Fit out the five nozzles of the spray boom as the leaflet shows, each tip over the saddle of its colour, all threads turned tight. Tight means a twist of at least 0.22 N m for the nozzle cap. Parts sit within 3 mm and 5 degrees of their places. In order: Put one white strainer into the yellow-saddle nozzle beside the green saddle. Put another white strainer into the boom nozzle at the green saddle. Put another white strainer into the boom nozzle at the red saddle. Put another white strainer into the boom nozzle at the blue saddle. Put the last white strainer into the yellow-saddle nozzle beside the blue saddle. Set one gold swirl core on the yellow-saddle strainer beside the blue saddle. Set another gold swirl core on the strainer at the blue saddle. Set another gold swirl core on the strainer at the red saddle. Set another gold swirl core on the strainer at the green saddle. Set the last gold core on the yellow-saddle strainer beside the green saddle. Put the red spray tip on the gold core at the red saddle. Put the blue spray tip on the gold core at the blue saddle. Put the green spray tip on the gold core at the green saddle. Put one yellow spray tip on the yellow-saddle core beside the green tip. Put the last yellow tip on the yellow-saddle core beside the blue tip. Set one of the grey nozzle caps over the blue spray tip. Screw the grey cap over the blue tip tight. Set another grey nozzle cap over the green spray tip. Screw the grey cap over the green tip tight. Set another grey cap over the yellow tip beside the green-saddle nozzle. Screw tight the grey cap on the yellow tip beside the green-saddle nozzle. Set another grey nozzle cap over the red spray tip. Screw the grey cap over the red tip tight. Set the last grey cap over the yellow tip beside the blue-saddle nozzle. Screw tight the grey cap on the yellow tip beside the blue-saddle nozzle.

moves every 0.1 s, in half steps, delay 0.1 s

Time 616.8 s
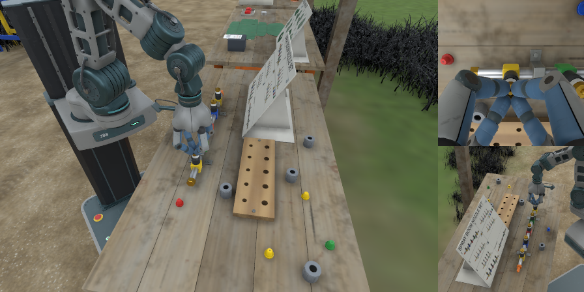C541 R479627388500600500581500558021t500479656i519500656m500519655r481500656e425518408

Rt500498500i505500501m500504501r496500501
Ri501500500
R500492500i498500500r501500500
R500478500
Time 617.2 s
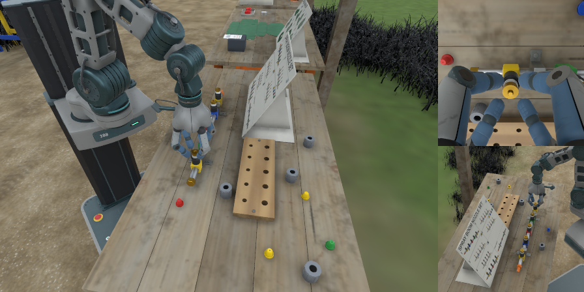C541 R479627388500600500581500558033t500474657i527500658m500526657r474500658e425518408

R496466490500506500500i499500500
R490464471500516500500
R483480450500526500500
R476506434500530500500
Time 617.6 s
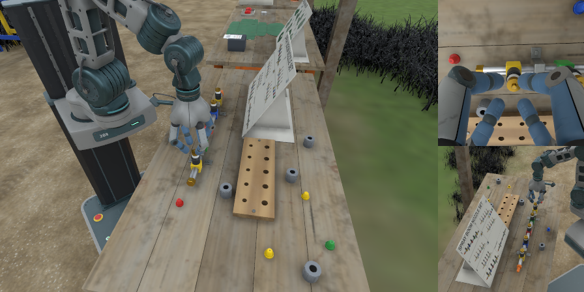C541 R478620385500600500585500552033t500474657i526500657m500526657r474500658e421517408

R474526426500532500500
R472536424500532500500
R474536426500532500500
R475534430499532501500
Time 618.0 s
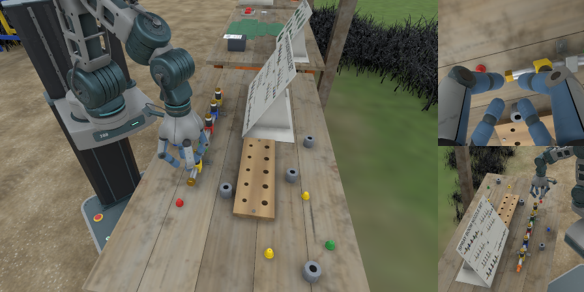C541 R472626370500600501595500531033t500474657i526500657m500526657r474500658e424518400

R479530440499528501500
R483522456499520499500
R491512473499512499500
hold
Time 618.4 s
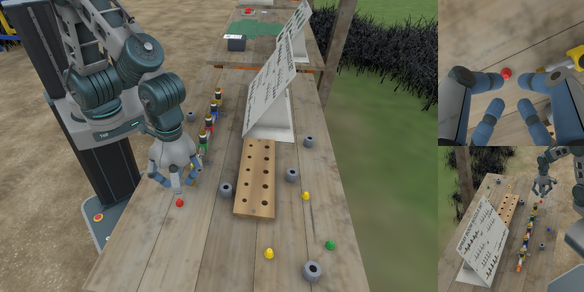C541 R469631358500600500599500514033t500474657i526500657m500526657r474500658e426520394

R500502497
hold
hold
hold
hold
